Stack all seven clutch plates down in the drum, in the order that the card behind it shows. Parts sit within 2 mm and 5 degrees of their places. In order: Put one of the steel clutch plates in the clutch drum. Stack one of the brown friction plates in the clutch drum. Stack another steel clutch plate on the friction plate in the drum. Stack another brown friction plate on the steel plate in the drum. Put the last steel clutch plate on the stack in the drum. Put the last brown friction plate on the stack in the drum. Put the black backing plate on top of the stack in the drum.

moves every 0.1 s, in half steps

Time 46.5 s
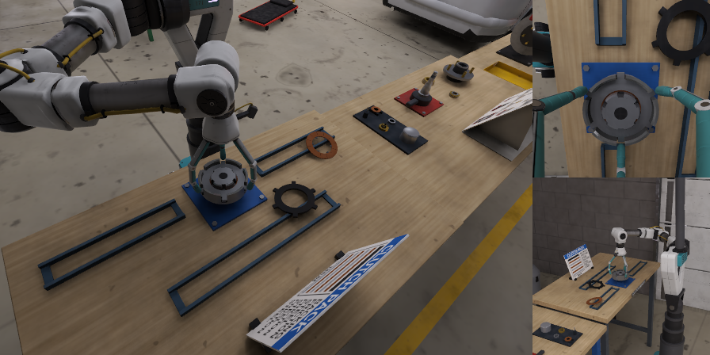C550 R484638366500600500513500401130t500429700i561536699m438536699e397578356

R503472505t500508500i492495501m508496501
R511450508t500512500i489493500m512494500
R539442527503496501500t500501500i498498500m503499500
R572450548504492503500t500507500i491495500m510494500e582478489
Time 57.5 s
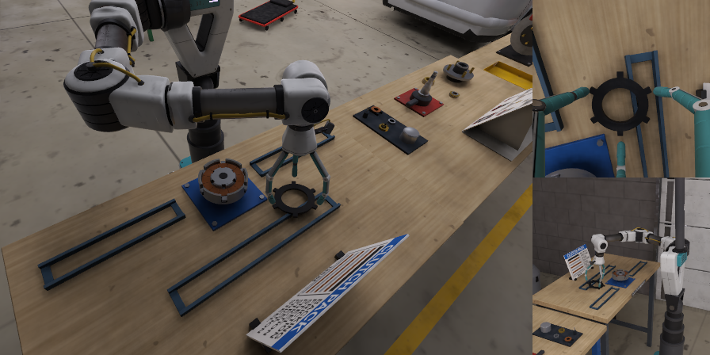C550 R531646363509599487495488401123t500432700i559534700m441534700e437575357

R501526502
R503518501
R503510501
R501504502
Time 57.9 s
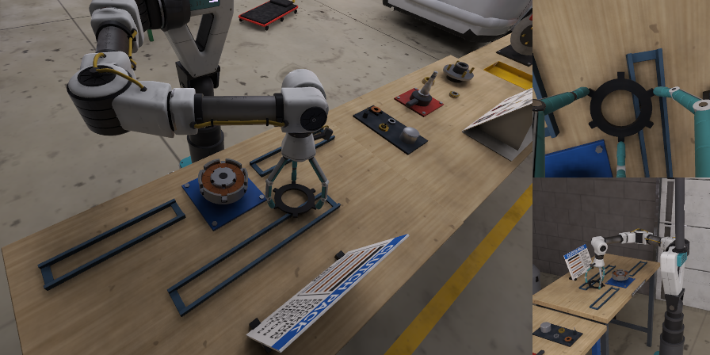C550 R531650363509599487495488401124t500432699i559534700m441534700e437577357

hold
Rt500503500m503499500
Rt500505500m504498500
Rt500505500m505497500
Rt500506500
Rt500506500m505497500
Rt500502500i498499500m503498500
Rt500507501i490494501m511494501
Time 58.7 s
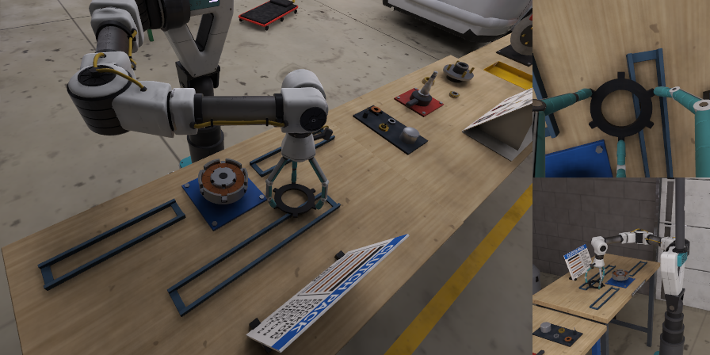C550 R531650363509599487495488401118t500437699i559534699m445532699e437577357

Rt500509501i488493501m512493501
Rt500510501i487492501m514492501
Rt500511500i488493500m515491500
Rt500512500i487492500m516490500
Rt500514500i485491500m518489500
Rt500515500i483490500m520488500
Rt500516500i482489500m521487500
Rt500517499i480488499m523486499
R501492502t500519499i478487499m524485499
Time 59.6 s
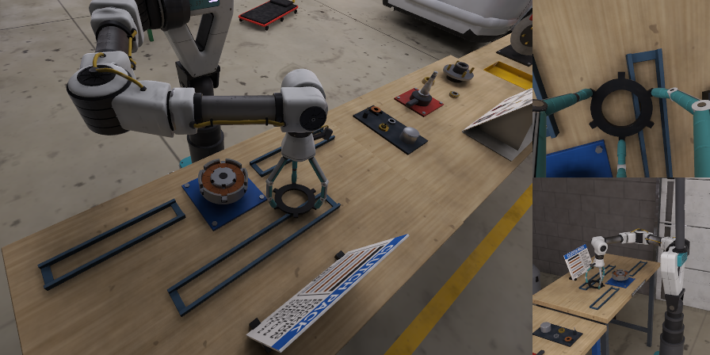C550 R531650363510599487495487401114t500438699i556532700m445533699e437577357

R499472503t500520499i477486499m526484498
R495438503501498502500t500521499i475485499m527483498
R484402504504496503500t500522499i474484499m529482498
R462386506505492504500t500524499i472483499m531481498
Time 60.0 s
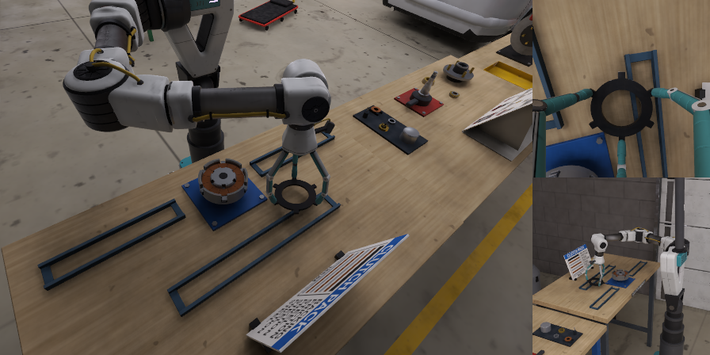C550 R530642362509599488496488401114t500438699i556533700m445533699e436573357

R434394507508490507500
R407418507508488507500
R386450509509488509500
R372474509509488509500
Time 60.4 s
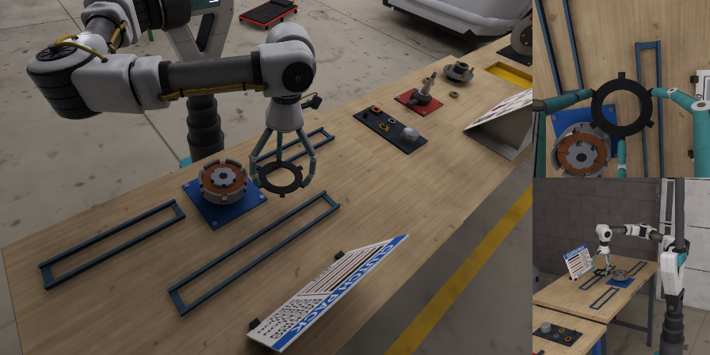C550 R516628363506600493503492400114t500438699i556533700m445533700e425568355

R367490512509488509500
R369498511509488509500
R371504512508490507500
R393514510507492505500
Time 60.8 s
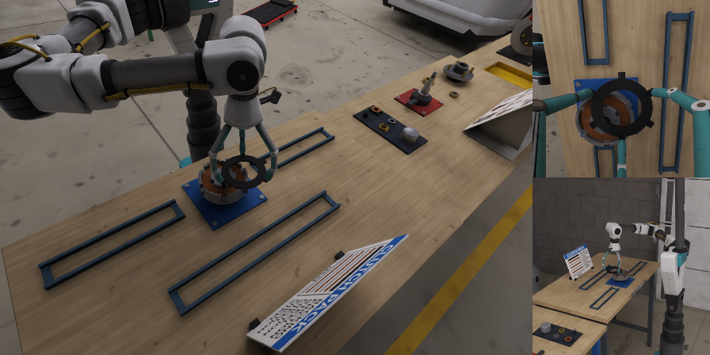C550 R494627365502600498510498401114t500438699i556533700m445533700e406569355

R425526507
R461528507
Re479504504
R497506504501500502500
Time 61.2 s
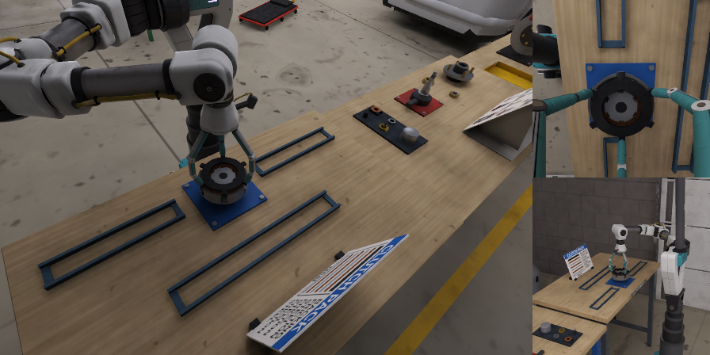C550 R484632366501600500512500401114t500438699i556533700m445533700e396572356

hold
hold
hold
R500498504
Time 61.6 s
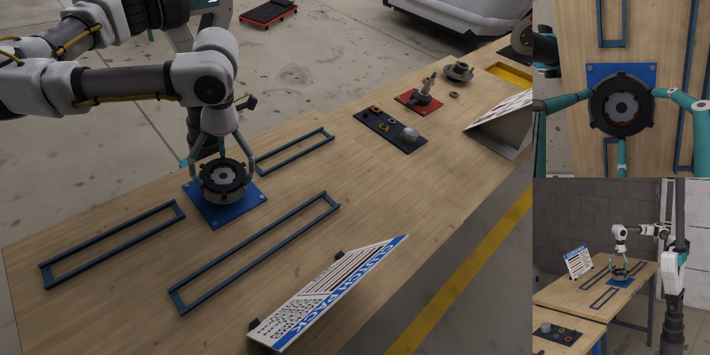C550 R484632366500600500512500401114t500439699i556533700m445533700e396571356

R500500504
R500504504
R499508503
R499510503
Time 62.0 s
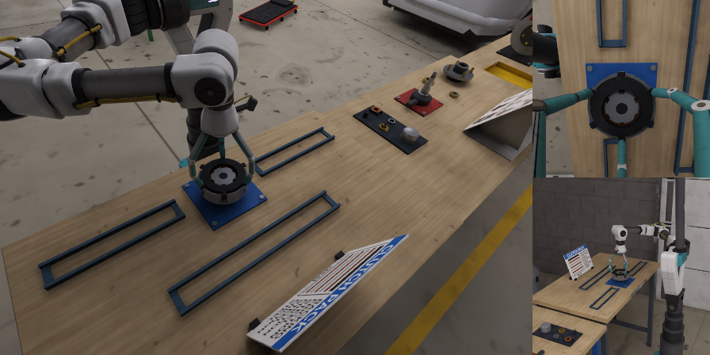C550 R484634366500600500512500401114t500439699i556533700m445533700e396572356

R499510503
R501508502
R502506504
hold
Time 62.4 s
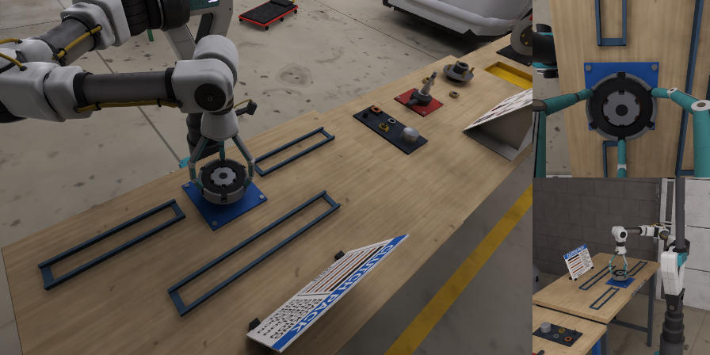C550 R483636366500600500512500401114t500439699i556533700m445533699e396573356

hold
hold
Rt500521499i474485498m528482498
R499496503t500510500i486491500m515490500
Rt500498500i499499500m501498500
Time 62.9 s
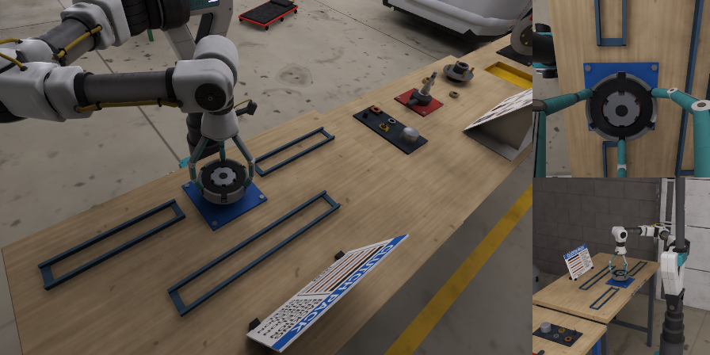C550 R484636366500600500512500401114t500438699i556533700m445533699e396573356

Rt500493500i504502500m495501500
Rt500491500
Rt500495500
hold
hold
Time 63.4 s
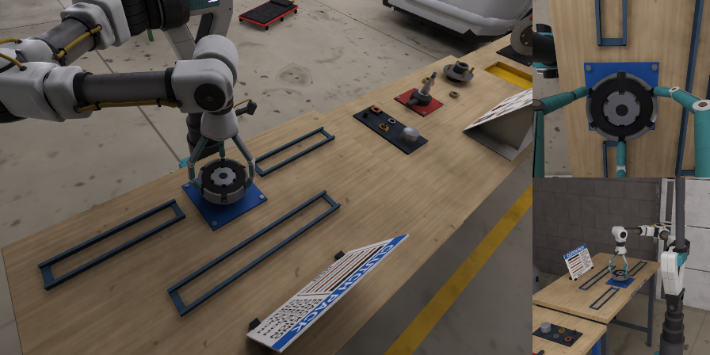C550 R483636366500600500512500401125t500431699i559534700m441534699e396573356

R502472504498500501500
R502446504497500499500
R503424501486500491500
R504418498477500482500
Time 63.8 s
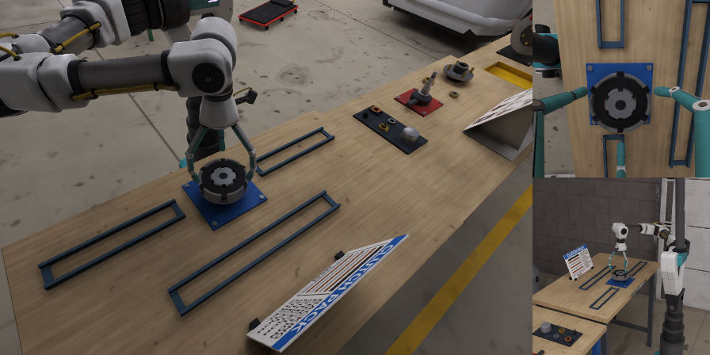C550 R484629366502600498512498401125t500431699i559534700m441534699e396570356

R505422497469500475500
R506428495466500473500
R512436492466500473500
R514442488466500473500
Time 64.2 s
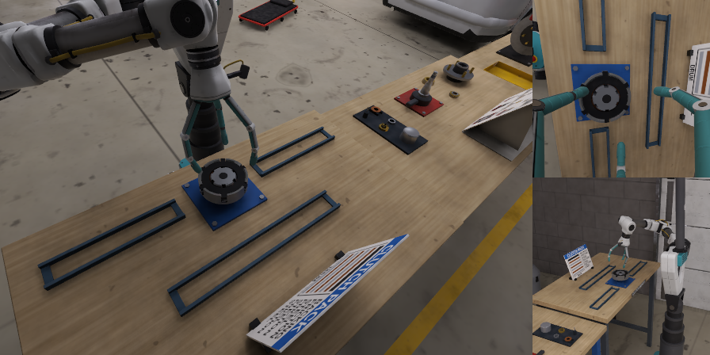C550 R486615363518596477510475404125t500431699i559534700m441534699e390565358

R518446482466500473500
R520448478466500473500e463488512
R523452475469500475500e470488511
R523458475474498480500
